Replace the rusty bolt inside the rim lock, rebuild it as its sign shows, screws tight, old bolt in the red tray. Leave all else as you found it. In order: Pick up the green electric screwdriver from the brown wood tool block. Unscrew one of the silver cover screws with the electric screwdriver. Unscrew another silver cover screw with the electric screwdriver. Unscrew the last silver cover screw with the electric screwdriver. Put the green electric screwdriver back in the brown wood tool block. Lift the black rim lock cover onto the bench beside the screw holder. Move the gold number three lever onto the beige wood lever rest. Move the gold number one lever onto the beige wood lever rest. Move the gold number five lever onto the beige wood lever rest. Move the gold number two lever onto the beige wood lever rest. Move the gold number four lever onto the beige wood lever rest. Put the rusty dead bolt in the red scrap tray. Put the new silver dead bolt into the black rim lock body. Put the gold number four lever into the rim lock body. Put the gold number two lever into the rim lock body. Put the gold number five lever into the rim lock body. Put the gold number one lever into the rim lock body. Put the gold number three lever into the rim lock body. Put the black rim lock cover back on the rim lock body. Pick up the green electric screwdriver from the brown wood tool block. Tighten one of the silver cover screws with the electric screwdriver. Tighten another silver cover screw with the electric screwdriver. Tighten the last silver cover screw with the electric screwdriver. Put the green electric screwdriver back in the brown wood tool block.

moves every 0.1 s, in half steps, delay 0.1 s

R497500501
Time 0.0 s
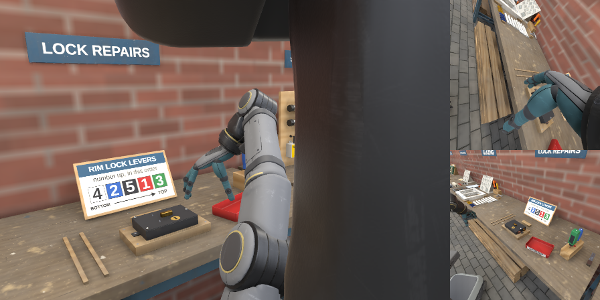C512 R490560410500600500403500524081t513490603i520589604m505590605e509560345

hold
Ri501500500
Rm501500500
Ri502500500m502500500
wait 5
R498496499
R498488499e500488500
R498474499e500474500
R497460501e501458498
R497448501e498450504
R497436501e492452514
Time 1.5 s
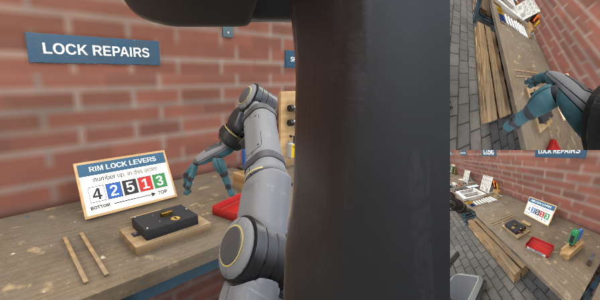C512 R490556410500600500403500524081t513490603i520589604m505590605e509557346

R497434501e491452516
R497438501e494450511
R497444501e498446504
R498446499e500446500
R498448499e501446498
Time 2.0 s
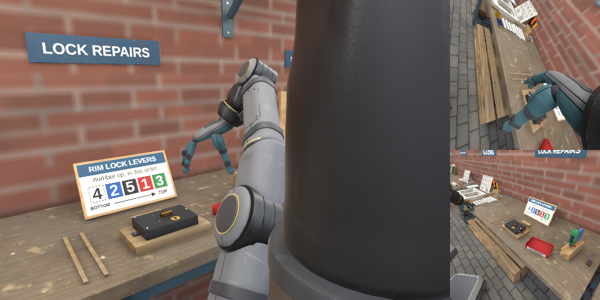C512 R490544410500600500403500524081t513490603i520589604m505590605e508547348

R497446501e499448502
R497446501e501448503
R497446501e502446501
R497448501e502444496
R498444499e500446500
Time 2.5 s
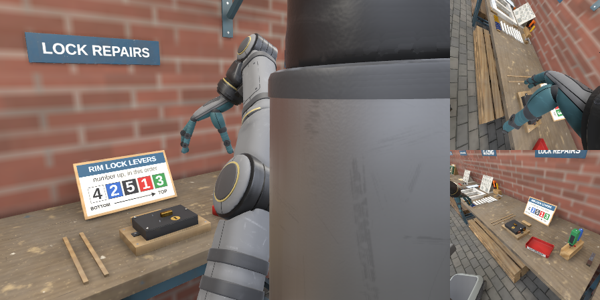C512 R490533410500600500403500524081t513490603i520589604m505590605e508536348

R497446501e499446502
R497444501e499448502
R497448501e501444498
R497446501e501446498
R498448499e502444496
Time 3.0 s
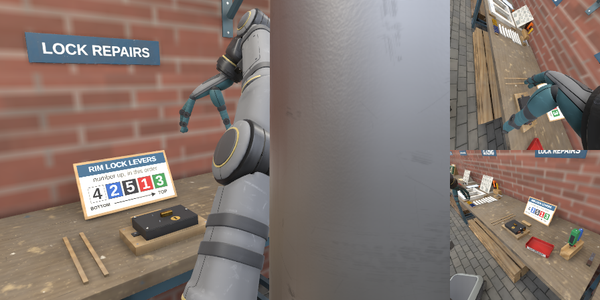C512 R490521410500600500403500524081t513490603i520589604m505590605e508524348

R498452499e505442491
R497464501e509444482
R497478501e508462486
hold
hold
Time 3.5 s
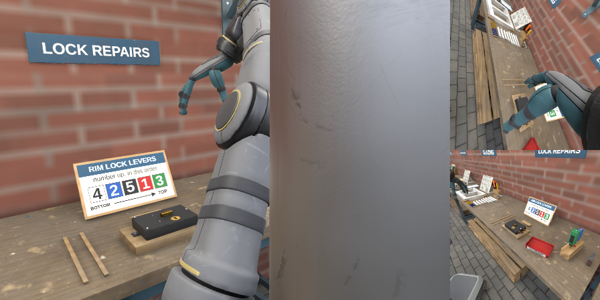C512 R490513410500600500403500524081t513490603i520589604m505590605e509513346

hold
R494498508500510500500
R490498515499522502500
R485498524497536501500
R483498527496544503500
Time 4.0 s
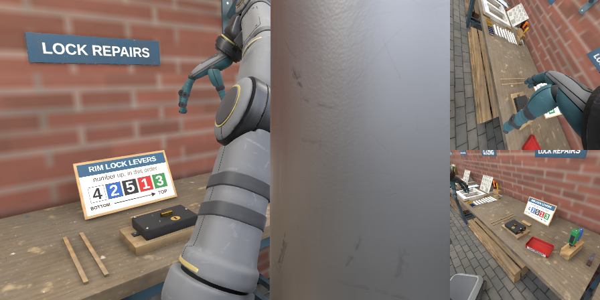C512 R490512412499600500405499530081t513490603i520589604m505590605e509512345

R481498531496548503500
R480500533498548504500
R482500533498548504500
R482500533498548504500
R482498533496548503500
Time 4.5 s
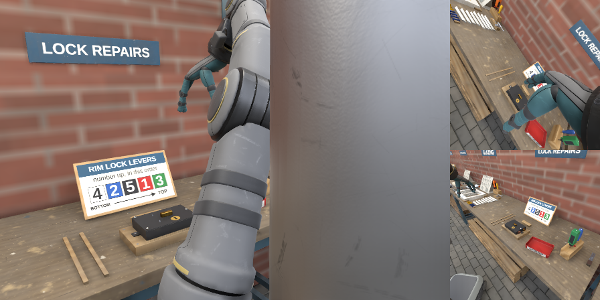C512 R486513418497600498420499560081t513490603i520589604m505590605e507510341

R480498533496548503500
R480498533497548501500
R480498533499548502500
R480498533499548502500
R483500532498546504500
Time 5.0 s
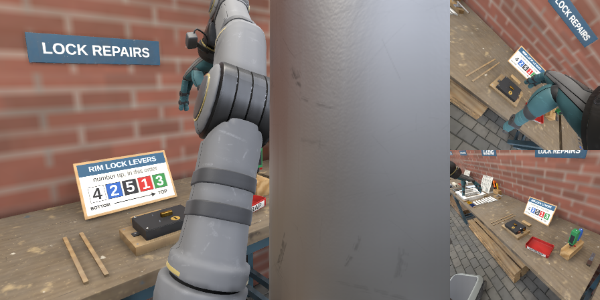C512 R483512425494600497445500584081t513490603i520589604m505590605e503508340

R485498528498540504500
R487498520499532502500
R491498513500520500500
hold
hold
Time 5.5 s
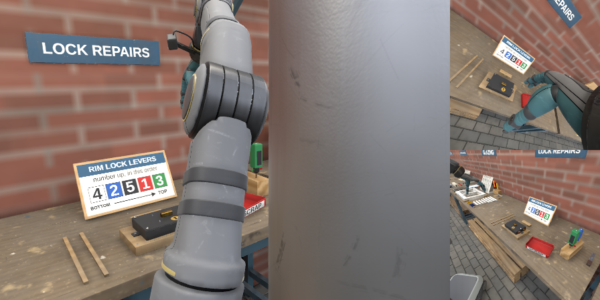C512 R480512430492600497467500595081t513490603i520589604m505590605e499507341

hold
hold
hold
hold
R496500500
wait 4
B504499495
B514495482
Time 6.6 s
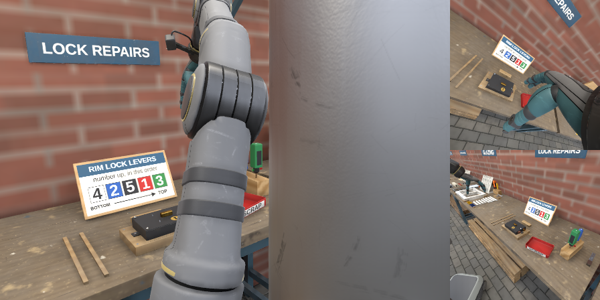C512 R480512430492600498468500595081t513490603i520589604m505590605e499507341

B528489463
B540482447
B547479437
B548479436
B542482443
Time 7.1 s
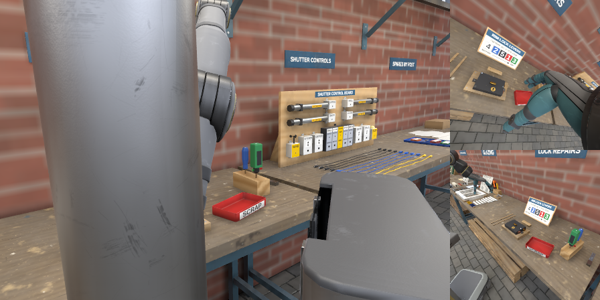C512 R484513443492600499483500599081t513490603i520589604m505590605e491507351

B532487458
B517493477
hold
hold
hold
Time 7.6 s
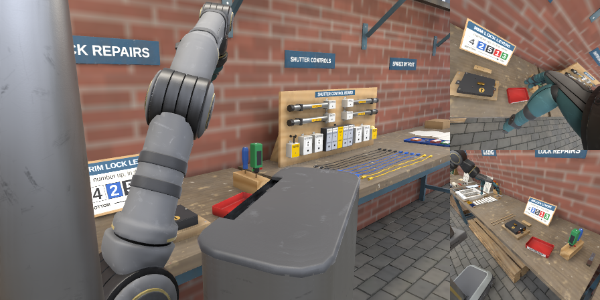C512 R489512452492600500493500600081t513490603i520589604m505590605e484507361

hold
hold
hold
hold
R498514508500510500500
R496528516501522503500
